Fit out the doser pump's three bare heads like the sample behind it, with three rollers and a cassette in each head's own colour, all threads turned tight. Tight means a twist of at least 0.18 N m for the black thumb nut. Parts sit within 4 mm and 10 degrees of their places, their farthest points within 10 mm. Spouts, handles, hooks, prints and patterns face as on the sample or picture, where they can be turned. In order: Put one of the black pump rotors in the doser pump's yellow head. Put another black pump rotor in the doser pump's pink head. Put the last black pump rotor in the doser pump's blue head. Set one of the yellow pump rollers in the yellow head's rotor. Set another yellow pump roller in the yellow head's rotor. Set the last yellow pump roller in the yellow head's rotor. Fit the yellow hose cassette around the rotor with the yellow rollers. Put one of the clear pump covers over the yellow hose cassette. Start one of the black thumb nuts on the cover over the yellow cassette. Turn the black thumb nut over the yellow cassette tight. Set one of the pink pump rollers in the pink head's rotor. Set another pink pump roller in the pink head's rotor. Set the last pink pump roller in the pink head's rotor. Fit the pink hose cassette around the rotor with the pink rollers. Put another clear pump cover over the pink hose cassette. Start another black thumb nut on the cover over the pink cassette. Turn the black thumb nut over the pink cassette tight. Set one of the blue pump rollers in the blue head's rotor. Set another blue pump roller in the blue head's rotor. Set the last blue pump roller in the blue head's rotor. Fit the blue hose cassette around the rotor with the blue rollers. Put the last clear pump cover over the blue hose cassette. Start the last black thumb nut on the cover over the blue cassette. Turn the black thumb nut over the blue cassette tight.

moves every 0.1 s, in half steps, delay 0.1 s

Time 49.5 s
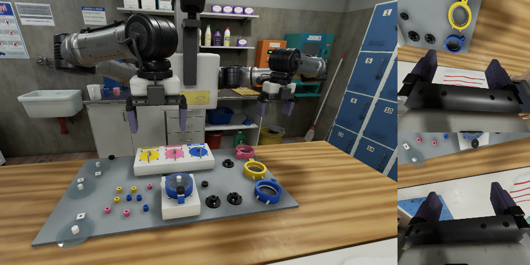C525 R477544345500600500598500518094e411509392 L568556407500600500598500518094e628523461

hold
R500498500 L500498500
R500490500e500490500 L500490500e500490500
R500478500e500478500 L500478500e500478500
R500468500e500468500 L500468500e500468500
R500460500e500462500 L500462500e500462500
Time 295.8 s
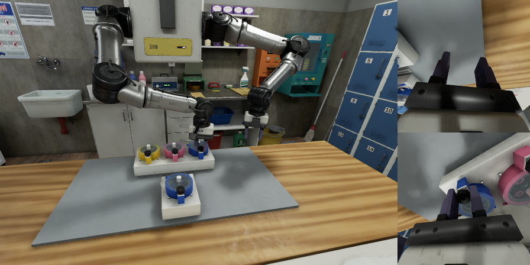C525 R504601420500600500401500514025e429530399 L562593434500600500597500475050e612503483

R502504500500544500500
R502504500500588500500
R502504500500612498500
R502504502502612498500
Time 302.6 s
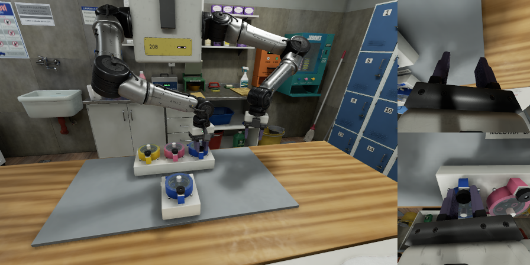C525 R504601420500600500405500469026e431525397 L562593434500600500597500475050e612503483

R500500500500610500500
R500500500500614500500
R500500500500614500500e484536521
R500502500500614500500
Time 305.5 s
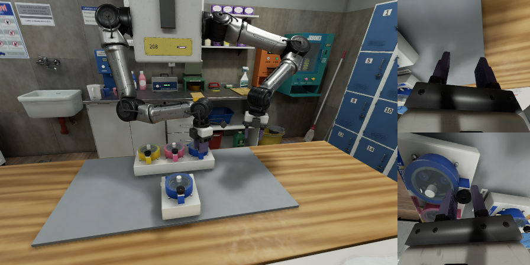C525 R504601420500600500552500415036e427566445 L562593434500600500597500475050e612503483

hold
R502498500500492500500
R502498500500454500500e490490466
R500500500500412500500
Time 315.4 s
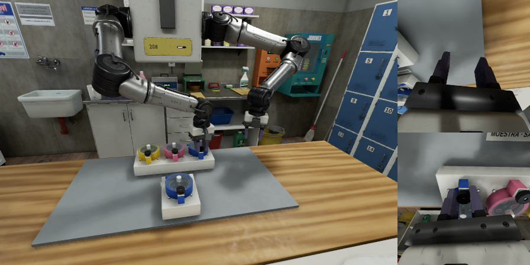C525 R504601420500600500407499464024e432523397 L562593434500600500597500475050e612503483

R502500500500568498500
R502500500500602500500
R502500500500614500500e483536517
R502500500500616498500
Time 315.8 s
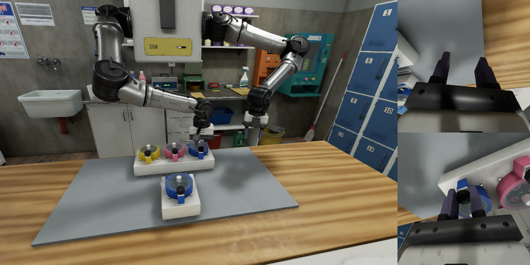C525 R504601420500600500406500533024e429529399 L562593434500600500597500475050e612503483

R502500500500616498500
R502500500500616500500
R502500500500616500500
R502500500500614500500e487538528
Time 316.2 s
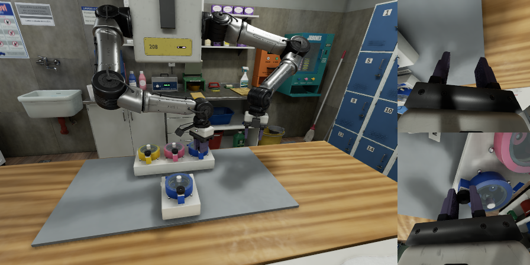C525 R504601420500600500461500592024e426538405 L562593434500600500597500475050e612503483

R502500500500614500500
R502500500500616500500
R502500500500616500500
R502500500500614500500
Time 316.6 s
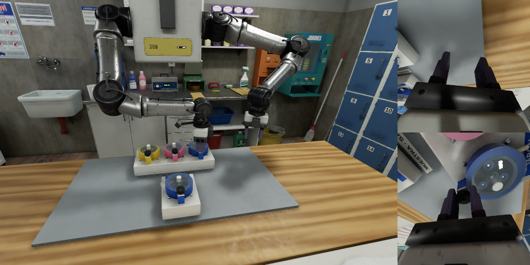C525 R504601420500600500540500591024e423547412 L562593434500600500597500475050e612503483

R502500500500616500500e494538542
R502500500500616500500
R502500500500614500500
R502500500500614500500
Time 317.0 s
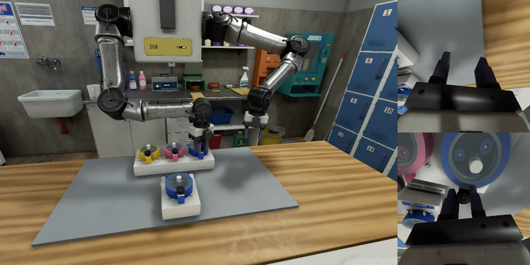C525 R504601420500600500595500533024e422555421 L562593434500600500597500475050e612503483

R502500500500616500500
R502500500500616500500e508532556
R502502500500614500500
R502502500500614500500
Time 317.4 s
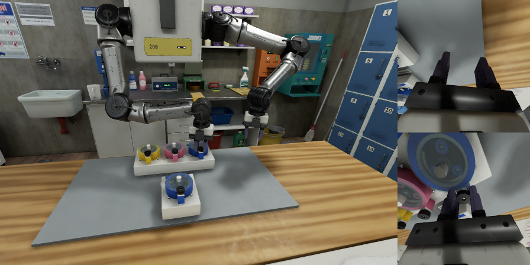C525 R504601420500600500592500462024e424562433 L562593434500600500597500475050e612503483

R502502500500616500500e517526564
R500502500500592500500
R500502500500548500500
hold
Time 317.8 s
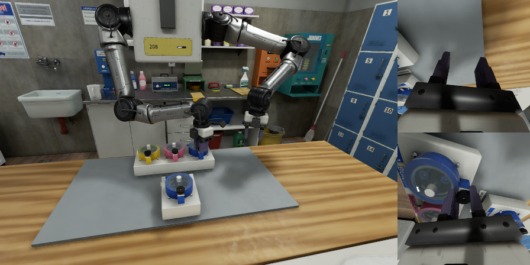C525 R504601420500600500553500415024e426566443 L562593434500600500597500475050e612503483

hold
hold
R500502500500498500512
hold
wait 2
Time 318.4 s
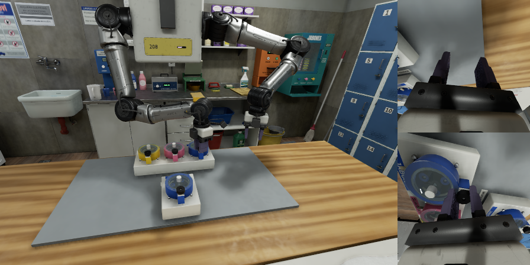C525 R504602420500600500553500415036e426566443 L562593434500600500597500475050e612503483

hold
hold
R502498500500478500500
R502498500500436500500
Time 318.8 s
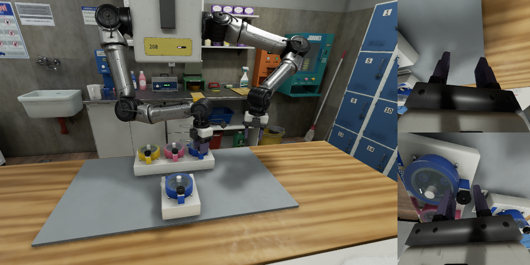C525 R504602420500600500557500418036e426565443 L562593434500600500597500475050e612503483

R500500498500404500500
R498500498500394500500e483474436
R498500500500392500500
R500498500500392500500
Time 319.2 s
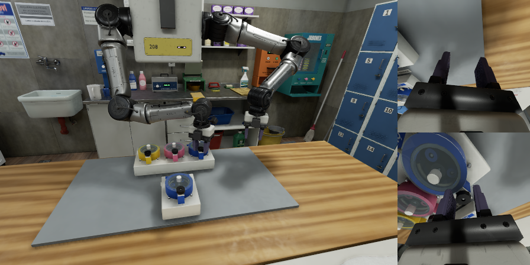C525 R504601420500600499597500477036e423561431 L562593434500600500597500475050e612503483

R502500500502394500500
R502500500502394500500e498464447
R500500500500394500500
R498500500500392500500
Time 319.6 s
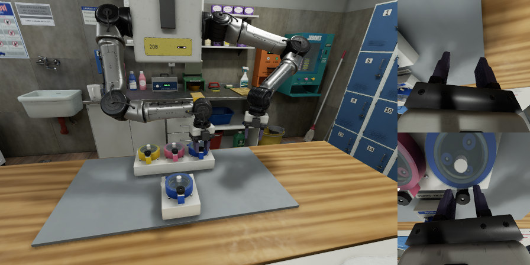C525 R504601420500600500586500551036e422554420 L562593434500600500597500475050e612503483

R500500500500392500500
R500498500500392500500
R500498500500392500500e508458457
R500500500500394500500
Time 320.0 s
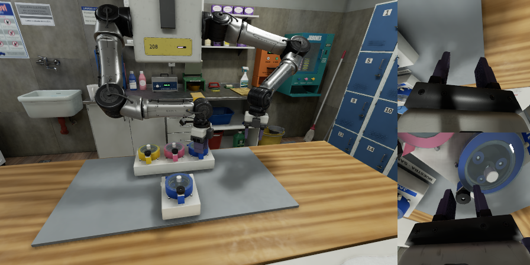C525 R504601420500600500526500597036e423546411 L562593434500600500597500475050e612503483

R502500500502394500500
R502500500502392500500
R500498500500392500500
R500500500500392500500
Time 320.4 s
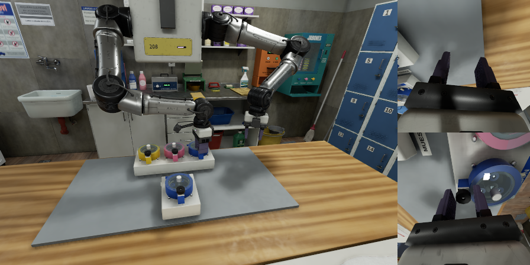C525 R504601420500600500451500587036e426538405 L562593434500600500597500475050e612503483

R500500500500394500500e515458472
R500500500500394500500
R500498498500392500500
R500498500500392500500
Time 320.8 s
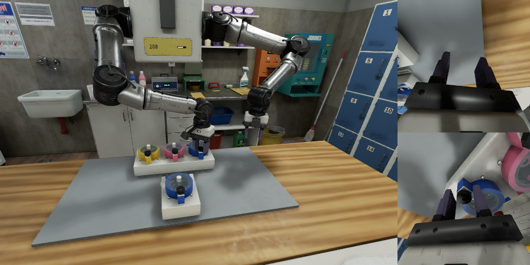C525 R504602420500600500404500529036e429530400 L562593434500600500597500475050e612503483

R500500500500392500500
R500500500500392500500
R500500500500392498500
R500498500500394498500e521462486
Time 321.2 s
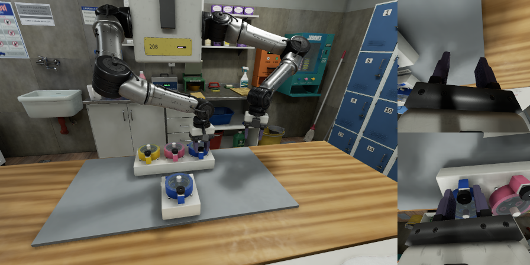C525 R504601420500600500411500454036e433523397 L562593434500600500597500475050e612503483

R500500500500416500500
R500500500500456500500
hold
hold
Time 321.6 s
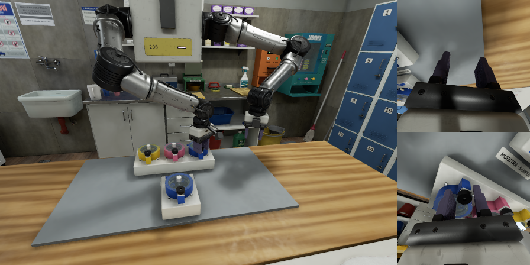C525 R504602420500600500435500424036e435519395 L562593434500600500597500475050e612503483

R500500500500502500464
R502500500
hold
hold
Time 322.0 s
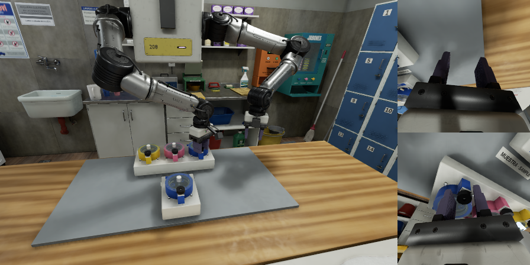C525 R504602420500600500435500424034e435519395 L562593434500600500597500475050e612503483

hold
hold
hold
hold
R502500502500524500500
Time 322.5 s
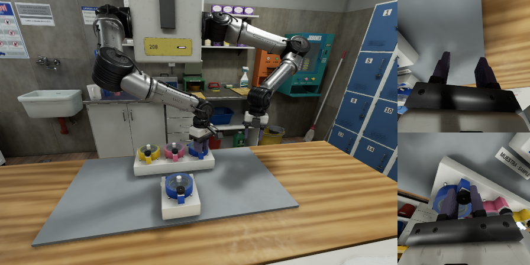C525 R504602420500600500435500424026e435519395 L562593434500600500597500475050e612503483

R502500502500568500500
R502500502502600500500
R502500502502612500500
R502500502502616500500
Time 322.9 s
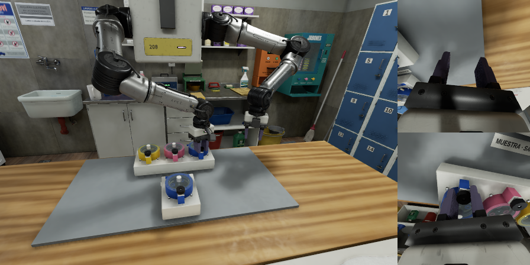C525 R504602420500600500406500465026e432525397 L562593434500600500597500475050e612503483

R502500502502616500500
R502500502502616500500e482536519
R502500502502614500500
R502500502502614500500
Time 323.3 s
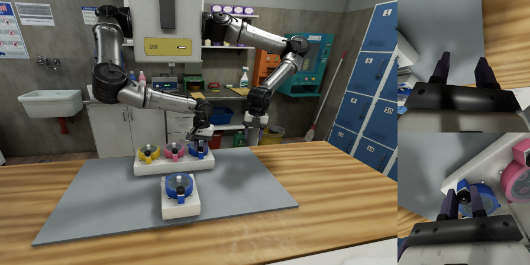C525 R504602420500600500410500544026e428532401 L562593434500600500597500475050e612503483

R504500503502616500500
R504500503502616498500
R504500503502616498500
R504500501500614498500e488538530
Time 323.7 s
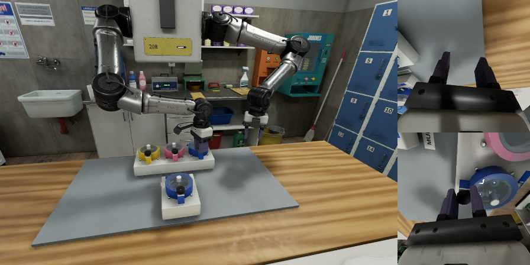C525 R504602420500600500471500596026e425541407 L562593434500600500597500475050e612503483

R504500501500616498500
R504500501500616498500
R504500501500616498500
R502500500500616498500
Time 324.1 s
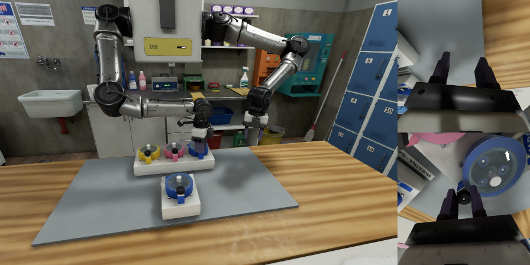C525 R504602420499600500550500587026e423549415 L562593434500600500597500475050e612503483

R502500500500616498500e496536546
R502500500500616498500
R502500500500616498500 L500500500
R502500498500616500500
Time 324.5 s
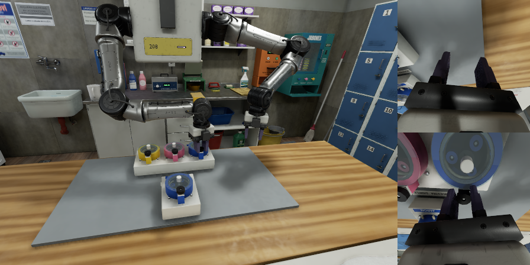C525 R504602420499600500597500523026e423557425 L562593434500600500597500475050e612503483

R502500498500616500500e508534556
R502500498500592500500
R500500500498550500500
hold
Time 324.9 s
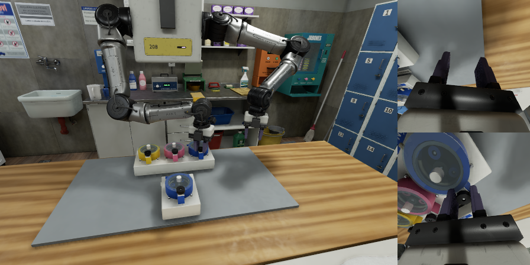C525 R504602420500600501589501455026e424562434 L562593434500600500597500475050e612503483

hold
hold
R500500500498548500500
R500500500498586500500
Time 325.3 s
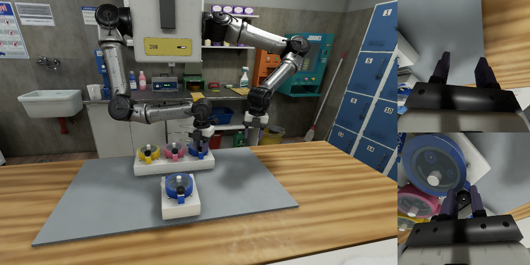C525 R504602420499600501588501452026e425563436 L562593434500600500597500475050e612503483

R500500500498572500500e509514538
hold
hold
R500500500498506498500
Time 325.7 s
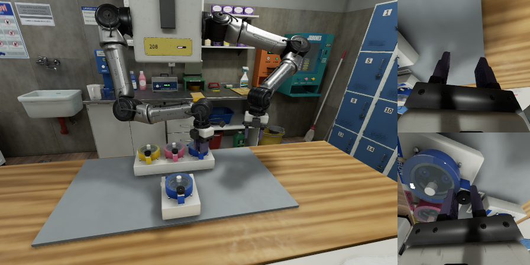C525 R504602420499600501564501423025e426564440 L562593434500600500597500475050e612503483

hold
hold
R500500500498504498510
R500500500498504498508
hold
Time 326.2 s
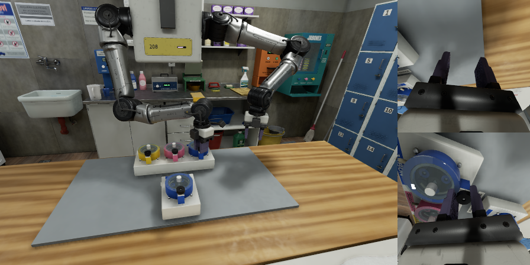C525 R504602420499600501563501422025e426565441 L562593434500600500597500475050e612503483

hold
hold
hold
R500496500500500500500
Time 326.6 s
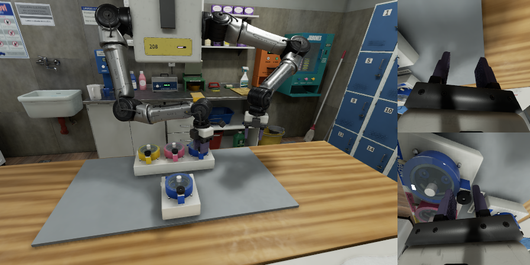C525 R504602420500600500562500421033e426565441 L562593434500600500597500475050e612503483

R498480500
R492464499500498500500
R469456492500492500500
R439456487500486500527
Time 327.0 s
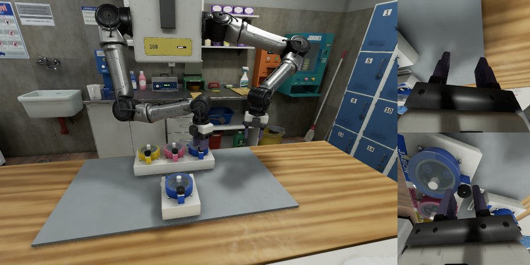C525 R500594419500600500565500424033e424565440 L563593434500600500597500475050e612503483

R413460484500482500500e423500476
R400466482500478500500e409498475
R396474481500476502500e399490473
R394478481500476502500e388472455
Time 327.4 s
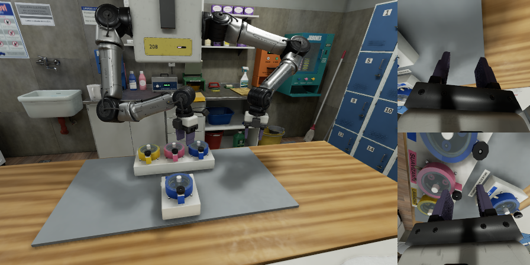C525 R482588416500600500574500433055e406564435 L562593434500600500597500475050e612503483

R392480478500476500500e376450435
R390482478502476500500e372434432
R390482480502476500500e378436455
R392484480502476500500e385446483
